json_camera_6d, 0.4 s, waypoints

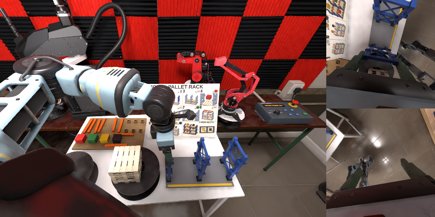R 473 260 144, 1 77 64, 89 29 -35, 110. L 21 141 466, 14 75 64, 2 65 -76, 87. Base. Head 27 40. Camera 604, 0 -77 -64
{"right": {"position": [0.473, 0.260, 0.144], "rotation": [0.453, -0.574, 0.682, 0.892, 0.287, -0.351], "gripper": 0.110}, "left": {"position": [0.021, 0.141, 0.466], "rotation": [0.990, -0.118, -0.080, 0.016, 0.649, -0.761], "gripper": 0.087}, "base": [0.000, 0.000, 0.000], "head": [0.470, 0.699]}

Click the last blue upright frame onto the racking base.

{"right": {"position": [0.473, 0.260, 0.144], "rotation": [0.453, -0.574, 0.682, 0.892, 0.287, -0.351], "gripper": 0.110}, "left": {"position": [0.021, 0.150, 0.473], "rotation": [0.990, -0.118, -0.080, 0.016, 0.650, -0.760], "gripper": 0.077}, "base": [0.000, 0.000, 0.000], "head": [0.470, 0.699]}
